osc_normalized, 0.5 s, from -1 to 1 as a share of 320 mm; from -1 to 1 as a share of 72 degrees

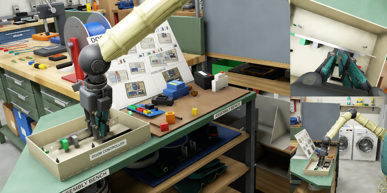R 807 95 48, 23 -2 -97, -3 -100 1, 12. Camera -14 570 487, 72 -59 -35, -66 -75 -10

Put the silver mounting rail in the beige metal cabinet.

[-0.012, -0.001, 0.023, 0.013, 0.286, -0.004, 1.00]
